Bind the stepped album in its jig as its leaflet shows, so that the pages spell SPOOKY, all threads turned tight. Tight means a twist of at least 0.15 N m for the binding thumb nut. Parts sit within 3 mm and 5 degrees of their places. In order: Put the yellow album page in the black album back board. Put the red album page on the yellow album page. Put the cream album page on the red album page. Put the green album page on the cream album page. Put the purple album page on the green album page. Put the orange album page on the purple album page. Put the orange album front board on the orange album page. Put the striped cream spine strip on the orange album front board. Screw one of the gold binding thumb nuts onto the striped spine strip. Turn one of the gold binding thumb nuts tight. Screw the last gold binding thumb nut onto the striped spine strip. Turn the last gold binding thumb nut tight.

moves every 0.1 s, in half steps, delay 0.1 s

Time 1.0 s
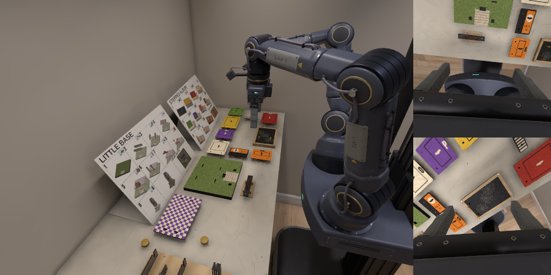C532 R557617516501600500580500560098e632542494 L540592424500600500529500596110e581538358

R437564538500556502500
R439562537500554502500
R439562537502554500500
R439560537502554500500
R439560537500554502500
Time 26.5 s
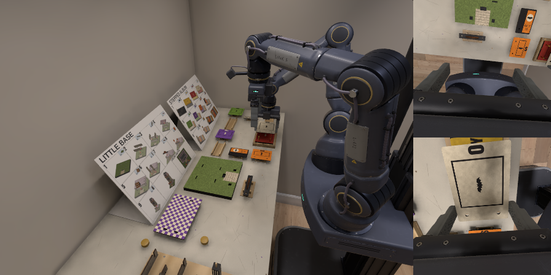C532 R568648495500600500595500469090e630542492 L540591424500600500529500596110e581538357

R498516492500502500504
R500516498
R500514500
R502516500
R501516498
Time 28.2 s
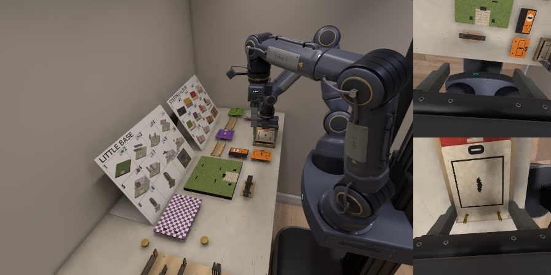C532 R567660493500600500595500468096e621544495 L540591424500600500529500596110e581538357

hold
hold
R500496500
R500482500
R499466504
R492454529
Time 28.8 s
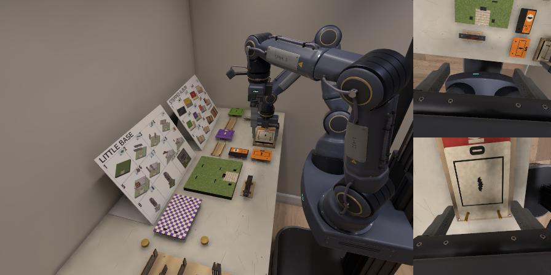C532 R566656493500600500595500468098e623544494 L540591424500600500529500596110e581538357

R481454558
R473470585
R468488598
R467498603e468524537
R467500603
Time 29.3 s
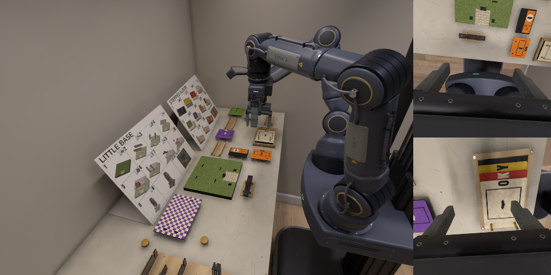C532 R560650512500600500595500468098e623545497 L540591424500600500529500596110e581538357

R468498604
R465498603
R465498603
R467500601502498500500
R467498601
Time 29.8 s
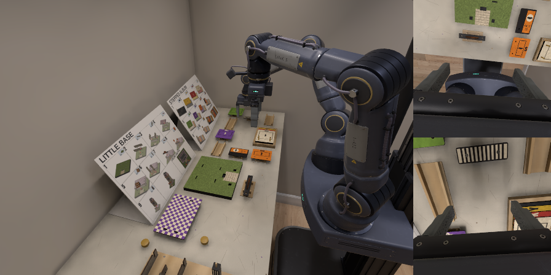C532 R550650541500600499595500468098e613554507 L540591424500600500529500596110e581538357

R465498603
R467498601
R468500598
R472508587
R478516569
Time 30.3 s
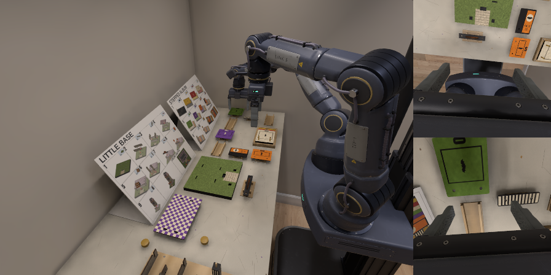C532 R541651568501600499595499469098e600570518 L540591424500600500529500596110e581538357

R485522541
R495522514
R500512500
hold
hold
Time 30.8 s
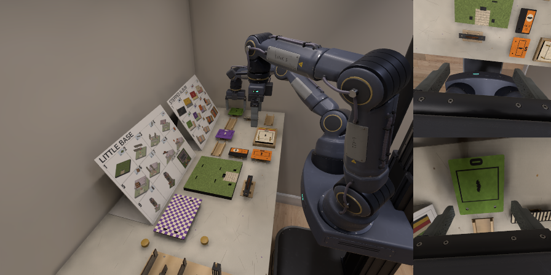C532 R538656576500600500595500469098e594581523 L540591424500600500529500596110e581538357

R500496498
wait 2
R500512498
R498524499500500502500
R498528499
R499522496
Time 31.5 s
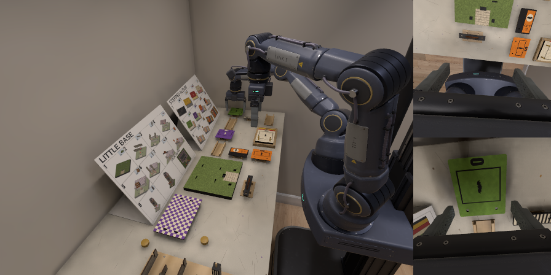C532 R538658576500600500595500469098e594582523 L540591424500600500529500596110e581538357

R501514496
hold
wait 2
R501496498500500500490
hold
hold
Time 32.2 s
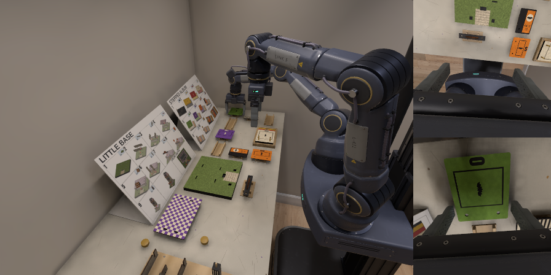C532 R538662576500600500595500469098e593583524 L540591424500600500529500596110e581538357

hold
hold
hold
R500488498
R500472498e504496501
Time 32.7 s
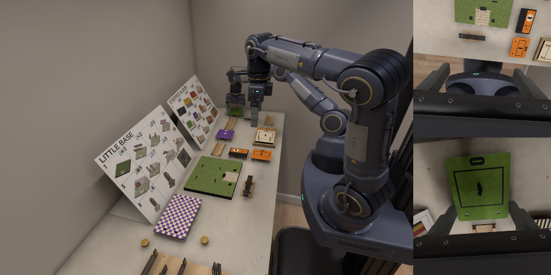C532 R538662576500600500595500469090e593583524 L540591424500600500529500596110e581538357

R504448493e511480495
R510422483e517460486
R516426455
R528458421
R537484398
